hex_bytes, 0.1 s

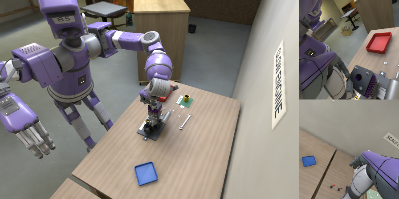R -311 410 299, 0 100 0, 79 0 -61, 96, tips 15 -12 123, 21 106 124, 4 106 125, -13 107 122. L -3 639 650, 0 100 0, 51 0 -86, 2, tips 18 -32 106, 19 -55 109, 7 -44 74, -10 -40 66. Base. Camera 796, 0 68 74, 100 1 0

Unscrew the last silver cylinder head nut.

8008008008008008000008008008008008008008008008008008008007F98048017FF802652FFF8007F07F88008008008008027E48007FF7E2800800800
